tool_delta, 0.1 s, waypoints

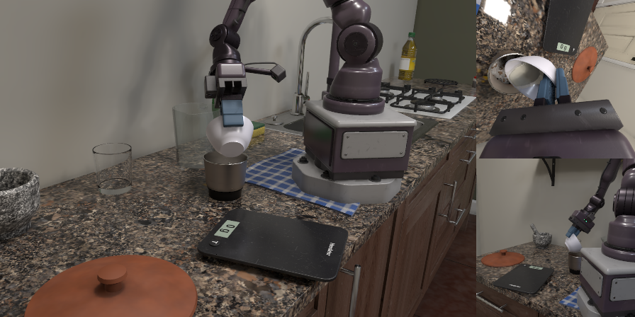R -6 202 810, 11 80 -59, 13 -60 -79, 7. Camera 372, 1 32 95, 100 -2 0

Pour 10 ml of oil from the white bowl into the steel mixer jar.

R500501501503500500493
